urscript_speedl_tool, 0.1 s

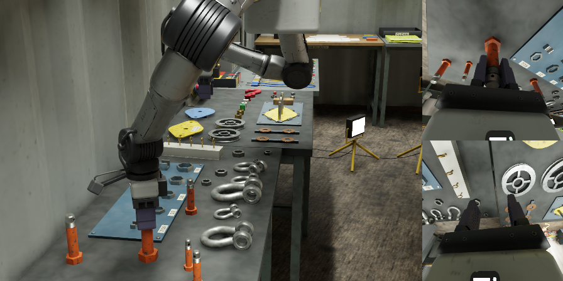R -24 407 1809, 0 100 0, 14 0 99, 54. L -149 505 1025, 0 100 0, -20 0 98, 24. Base. Camera 597, -1 31 95, 100 2 0

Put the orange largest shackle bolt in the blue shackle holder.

speedl(in_tool([0.000, 0.000, 0.000, 0.00, 0.00, 0.00]), a=5) # right
rq_move(108) # right
speedl(in_tool([-0.006, 0.012, -0.065, 0.00, 0.00, 0.00]), a=5) # left
rq_move(254) # left
set_base([0.000, 0.000, 0.00])
